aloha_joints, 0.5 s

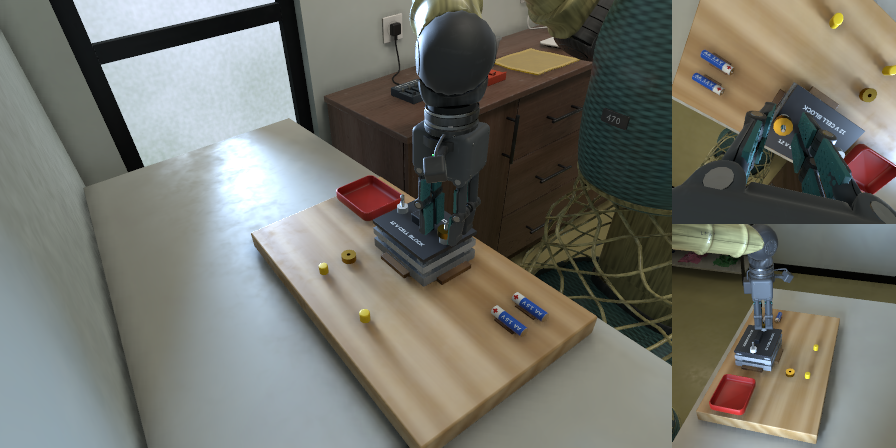R joints 128 5 59 90 -49 -68 39, 700 169 125, 0 0 -100, 46 -89 0, 33. Torso joints 479. Camera 982 591 504, -22 -77 -60, -93 35 -11
[2.232, 0.089, 1.024, 1.579, -0.857, -1.194, 0.682, 0.29, 0.479]

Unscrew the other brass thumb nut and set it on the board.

[2.379, -0.024, 0.819, 1.579, -0.599, -1.058, 1.673, 0.29, 0.479]
